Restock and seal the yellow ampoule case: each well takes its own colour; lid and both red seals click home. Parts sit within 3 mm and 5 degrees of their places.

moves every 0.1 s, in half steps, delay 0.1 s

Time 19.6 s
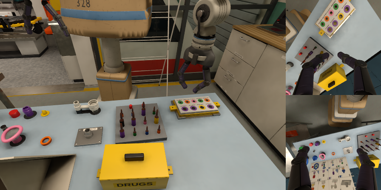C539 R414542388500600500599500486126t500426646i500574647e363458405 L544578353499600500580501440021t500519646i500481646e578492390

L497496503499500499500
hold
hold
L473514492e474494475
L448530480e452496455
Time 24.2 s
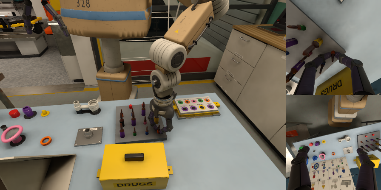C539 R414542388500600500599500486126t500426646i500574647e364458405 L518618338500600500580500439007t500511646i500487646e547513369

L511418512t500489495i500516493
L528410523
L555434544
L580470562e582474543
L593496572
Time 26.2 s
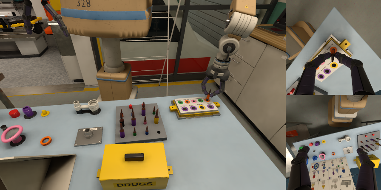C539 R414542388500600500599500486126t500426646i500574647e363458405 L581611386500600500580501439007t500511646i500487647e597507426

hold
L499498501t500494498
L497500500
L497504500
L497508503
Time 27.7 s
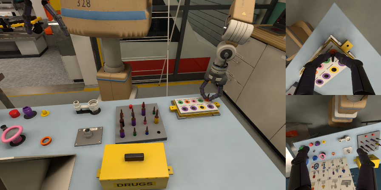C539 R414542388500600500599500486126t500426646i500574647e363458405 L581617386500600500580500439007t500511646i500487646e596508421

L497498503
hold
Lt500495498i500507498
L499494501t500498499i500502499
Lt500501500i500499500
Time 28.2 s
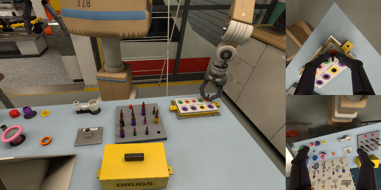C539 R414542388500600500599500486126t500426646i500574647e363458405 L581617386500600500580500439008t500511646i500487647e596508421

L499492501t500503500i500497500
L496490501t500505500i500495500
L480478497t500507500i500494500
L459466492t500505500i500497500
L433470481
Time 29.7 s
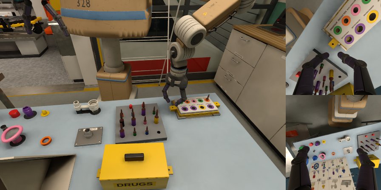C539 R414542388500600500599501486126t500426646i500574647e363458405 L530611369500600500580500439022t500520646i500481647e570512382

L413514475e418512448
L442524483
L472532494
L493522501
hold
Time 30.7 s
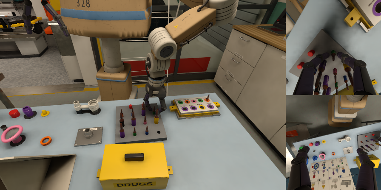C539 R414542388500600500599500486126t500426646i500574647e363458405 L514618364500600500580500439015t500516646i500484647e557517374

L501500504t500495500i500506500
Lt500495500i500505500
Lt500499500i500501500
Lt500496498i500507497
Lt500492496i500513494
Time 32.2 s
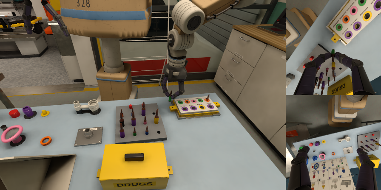C539 R414542388500600500599500486126t500426646i500574647e363458405 L537601372499600500580500440007t500512646i500488646e580507391

L601506537
L601506537
L599506535
L599512535
L591518532
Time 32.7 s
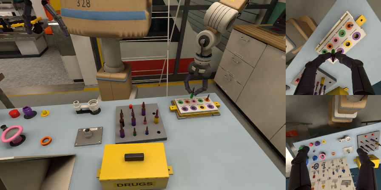C539 R414542388500600500599500486126t500426646i500574647e363458405 L563604381499600500580501439007t500512646i500488646e594507415

L564528524
L532530514
L511522506
hold
L499498501499500499500
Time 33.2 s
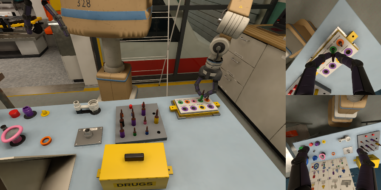C539 R414542388500600500599500486126t500426646i500574647e363458405 L573610384500600500580500439007t500512646i500488646e596507421

hold
hold
L497498503
L496500504
L497504503
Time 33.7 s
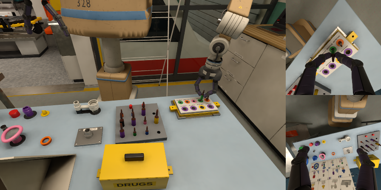C539 R414542388500600500599500486126t500426646i500574647e363458405 L573611384500600500580500439007t500512646i500488646e596507421

L497508503
L500508503
L500508503
L499508501
L497510503
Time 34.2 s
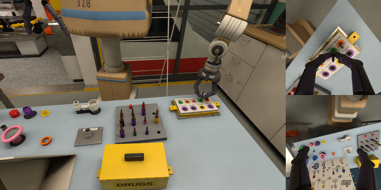C539 R414542388500600500599500486126t500426646i500574647e363458405 L573613384500600500580500439007t500512646i500488646e595508419

L497508503
L498508504
L499508501
L499508501
L499504501
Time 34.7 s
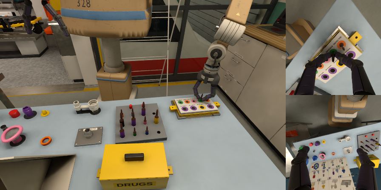C539 R414542388500600500599500486126t500426646i500574647e363458405 L573617384500600500580500439007t500512646i500488646e595509417

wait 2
Lt500492497i500512495
L497494503t500497499i500504499
Lt500501500i500499500
L496488501t500503500i500497500
L486468497t500505500i500495500
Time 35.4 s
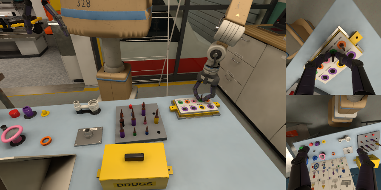C539 R414542388500600500599500486126t500426646i500574647e363458405 L573617384500600500580500439010t500513646i500486647e595509418

L469450488t500507500i500494500
L441450473t500505500i500496500e490490460
L416460461t500502500e474490426
L404466453
L404470456
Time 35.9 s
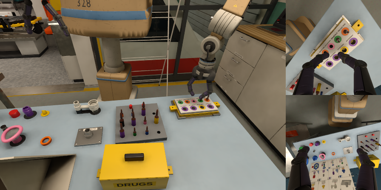C539 R414542388500600500599500486126t500426646i500574647e363458405 L560607378500600499580500439022t500520646i500481647e590507406

L402470455
L404470456
L404470456
L402468455
L402468455
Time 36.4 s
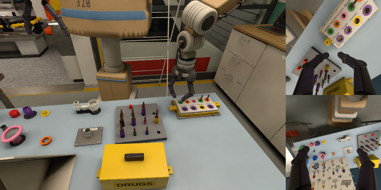C539 R414542388500600500599501486126t500426646i500574647e363458405 L535600365500600500580500439022t500520646i500481647e574505385

L401470453
L404472456e412480442
L408480458e409478451
L423516465e418504462
L443560474e431536474
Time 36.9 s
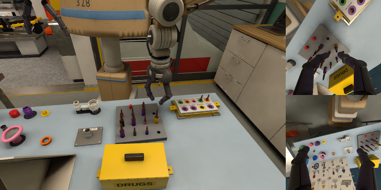C539 R414542388500600500599501486126t500426646i500574647e364458405 L511594353500600500580500439022t500520646i500481647e552502371

L469588488
L486594494
L497584500
L501560501
L503532503
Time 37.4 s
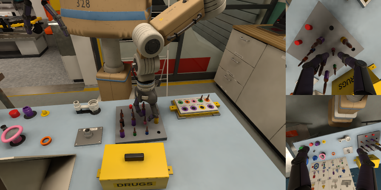C539 R414542388500600500599500486126t500426646i500574647e363458405 L504614349501600501580500439022t500520646i500481647e544513368

hold
hold
hold
L498498504t500495500i500505500
hold
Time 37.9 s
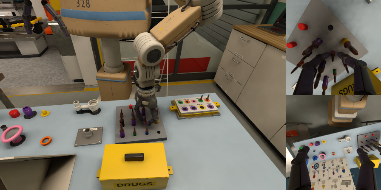C539 R414542388500600500599500486126t500426646i500574647e363458405 L505618350500600500580500439020t500518646i500482647e543516369

L498498504t500495500i500505500
Lt500495500i500506500
Lt500495500i500505500
Lt500499499i500502499
Lt500496498i500507497
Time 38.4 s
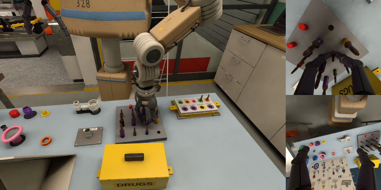C539 R414542388500600500599500486126t500426646i500574647e363458405 L505618350500600500580500439009t500513647i500487647e543516369

L500494503t500492496i500514494
L500474503t500489495i500516492
L501448504
L503420506
L511404509i500515494
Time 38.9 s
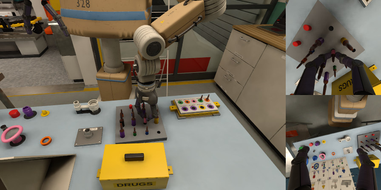C539 R414542388500600500599500486126t500426646i500574647e363458405 L505612350500600500580500439007t500512645i500489646e545513369

L533414521
Re500502497 L560436534e564456524
L581472548
L595498554
L597514557
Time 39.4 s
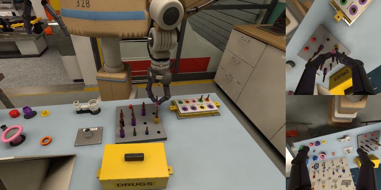C539 R414542388500600500599500486126t500426646i500574647e363458405 L521597359500600499580500440007t500512645i500488646e564502377

L596514555
L596514555
L597514557
L597514557
L593514555
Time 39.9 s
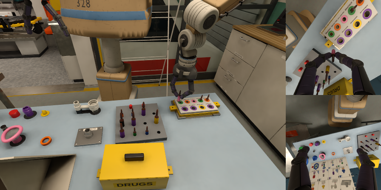C539 R414542388500600500599500486126t500426646i500574647e363458405 L546601373500600500580500439007t500512645i500488646e585505398

L593516555
L588520552
L560530534
L532538519
L510526507
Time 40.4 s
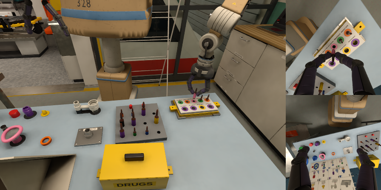C539 R414542388500600500599500486126t500426646i500574647e363458405 L564609383500600500580500439007t500512645i500488646e594507415

hold
hold
hold
hold
hold
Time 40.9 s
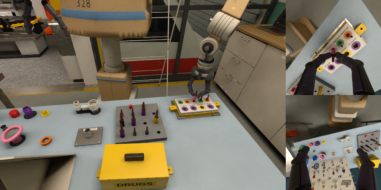C539 R414542388500600500599500486126t500426646i500574647e363458405 L565610383500600500580500439007t500512645i500488646e594508415

L497496500
L496496498
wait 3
L497498503
L497500506
L497502506
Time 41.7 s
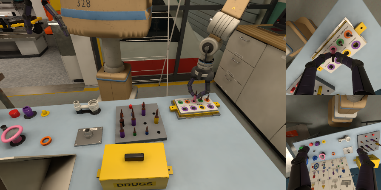C539 R414542388500600500599500486126t500426646i500574647e363458405 L564610383500600500580500439007t500512645i500488646e594508414

L498506504
L500506503
L498508504
L497506503
L497506503
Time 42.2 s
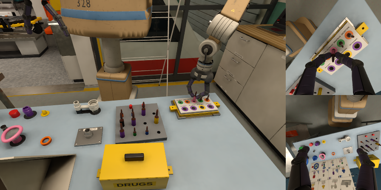C539 R414542388500600500599500486126t500426646i500574647e363458405 L564613383500600500580500439007t500512645i500488646e593508413

L499506501
L500508503
L499508501
L497506503
L497506503
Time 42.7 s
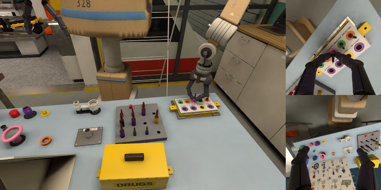C539 R414542388500600500599500486126t500426646i500574647e363458405 L564615383500600500580500439007t500512645i500488646e593509412

L499506501
L499504501
hold
L497498503
hold
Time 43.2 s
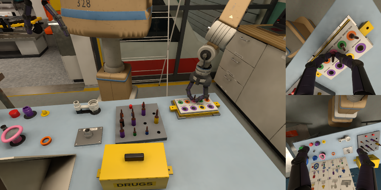C539 R414542388500600500599500486126t500426646i500574647e363458405 L564617383500600500580500439007t500512645i500489646e592510411

hold
Lt500495498i500508497
L499494501t500499500i500501500
Lt500502500i500498500
L497488503t500504500i500496500
L490460501t500506500i500494500
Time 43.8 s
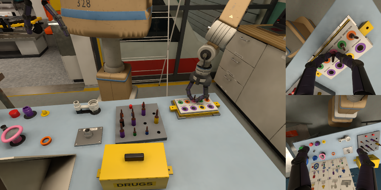C539 R414542388500600500599500486126t500426646i500574647e363458405 L564617383500600500580500439011t500514646i500487647e593509412

L477434497
L444434487
L411452479
L390470471
L385480471e432496391
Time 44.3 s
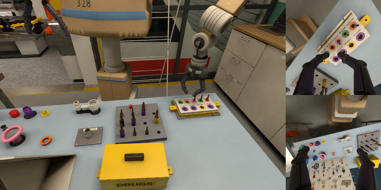C539 R414542388500600500599500486126t500426646i500574647e363458405 L551604380500600499580499439021t500519646i500481647e588508402

L382484471e420492392
L385482471
L383484473
L383484473
L386484473
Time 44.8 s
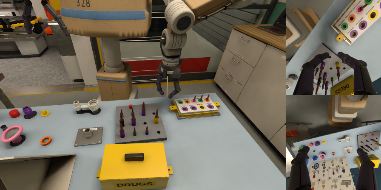C539 R414542388500600500599501486126t500426646i500574647e363458405 L521601371501600500580499439022t500519646i500481647e564507377

L385484471e394486446
L385484471e385478454
L385486471e384482464
Re497502497 L389498473e392500479
L397520476e397520487
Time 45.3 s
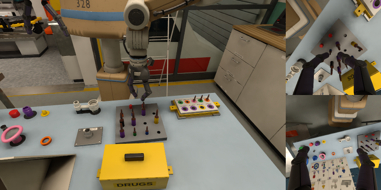C539 R414542388500600500599500486126t500426646i500574647e363458405 L492598363501600500580499440022t500519646i500481647e535504366

L430558484e426544498
L461588490e453570506
L487590498e476570509
L501568501
L504536502
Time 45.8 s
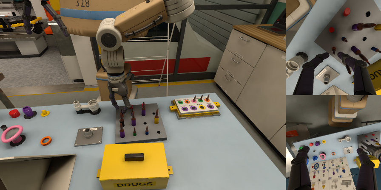C539 R413542388500600500599500486126t500426646i500574647e363458405 L478613359501600501580500440022t500519646i500481647e523515366

hold
hold
hold
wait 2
L506498503
hold
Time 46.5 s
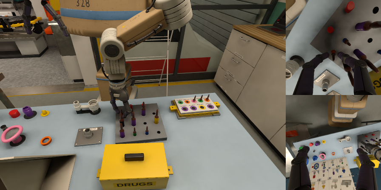C539 R414542388500600500599500486126t500426646i500574647e363458405 L479618359500600500580500439022t500519646i500481647e523518367

hold
hold
L501498504t500495500i500506500
L500498506
Lt500495500i500506500
Lt500495500i500506499
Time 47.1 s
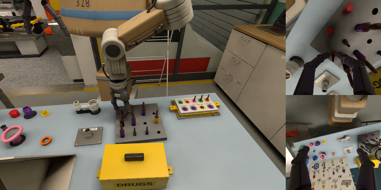C539 R414542388500600500599500486126t500426646i500574647e363458405 L479618359500600500580500439013t500515646i500486647e523519367

Lt500495500i500506499
Lt500498499i500504498
Lt500495497i500510496
L500494503t500491495i500516493
L501472501t500489495i500516492
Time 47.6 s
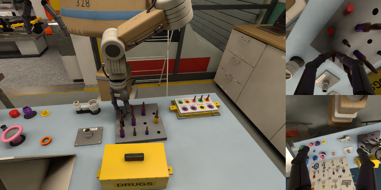C539 R414542388500600500599500486126t500426646i500574647e363458405 L479618360500600500580500439007t500513646i500489647e523518367

L501444501i500516493
L504416502
L510400505e520432492
L529396511e534412495
L552410517e549412503
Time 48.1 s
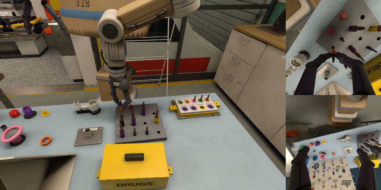C539 R414542388500600500599500486126t500426646i500574647e363458405 L481600360500600499580500439006t500512645i500489646e529504365

L579452525e575448509
L598494531e594486515
L612518534
L615520534
L612520534
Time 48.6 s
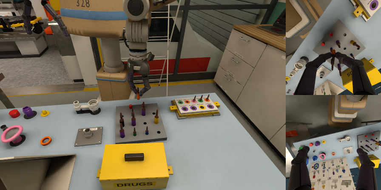C539 R414542388500600500599500486126t500426646i500574647e363458405 L503594367500600499580500439006t500512645i500489646e553499371

L608520533
L607518534
L609518534
L609520534
L609520534
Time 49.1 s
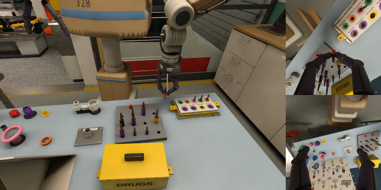C539 R414542388500600500599500486126t500426646i500574647e363458405 L532600375500600500580500439006t500512645i500489646e579503389

L605522533
L598526531
L567534522
L535538511
L513526505
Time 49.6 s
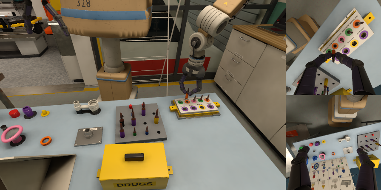C539 R414542388500600500599500486126t500426646i500574647e363458405 L555608382500600500580500440006t500512645i500489646e591507407

hold
hold
L497496503
hold
L496498504
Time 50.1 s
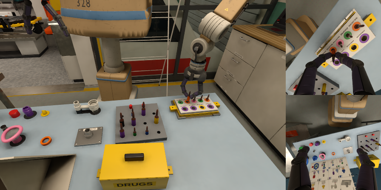C539 R414542388500600500599500486126t500426646i500574647e363458405 L556611382500600500580500439006t500512645i500489646e591507407

L496500504
L496504504
L497508503
L498508504
L500508503e499514501
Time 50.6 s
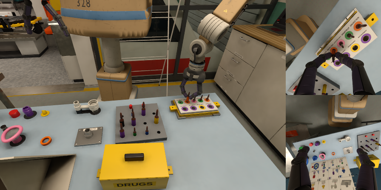C539 R414542388500600500599500486126t500426646i500574647e363458405 L556612383500600500580500439006t500512645i500489646e590508406

L499508501e501512501
L499508501e496510496
L497508503e496504493
L497508503e496504493
L499508501e496502493
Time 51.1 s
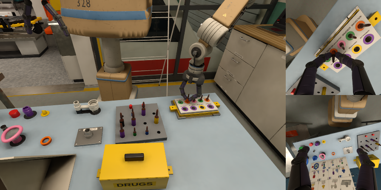C539 R414542388500600500599500486126t500426646i500574647e363458405 L556615383500600500580500439006t500512645i500489646e590510406

L499506501
L497504503
hold
hold
hold
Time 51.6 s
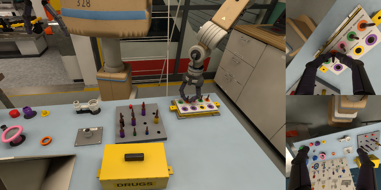C539 R414542388500600500599500486126t500426646i500574647e363458405 L556617383500600500580500439006t500512645i500489646e589511405

hold
hold
L496496501
L494496503
hold
L499496501
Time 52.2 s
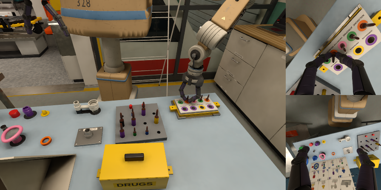C539 R414542388500600500599500486126t500426646i500574647e363458405 L556617383500600500580500440006t500512645i500489646e589511405

hold
hold
L497498503
hold
hold
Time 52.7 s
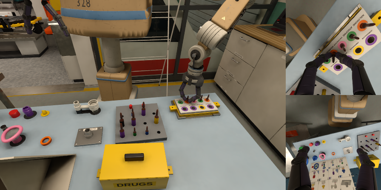C539 R414542388500600500599500486126t500426646i500574647e363458405 L556617382500600500580500439006t500512645i500489646e589511405

L496496501t500493497i500511496
L496494501t500498499i500503499
L496492501t500501500i500499500
L494488500t500503500i500497500
L483470491t500505500i500493500
L467450479t500506500i500493500
